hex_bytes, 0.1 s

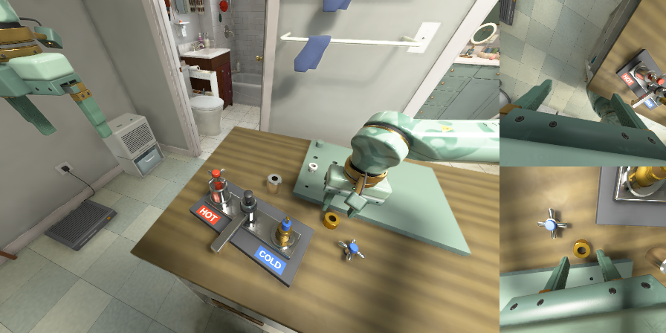R 223 367 233, 0 100 0, -94 0 35, 51. L -339 168 284, 0 100 0, 100 0 -8, 110. Base. Camera 441, 0 69 73, 100 0 0

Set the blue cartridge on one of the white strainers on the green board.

87887973980A7F88CFA48800800800800800800000800800800
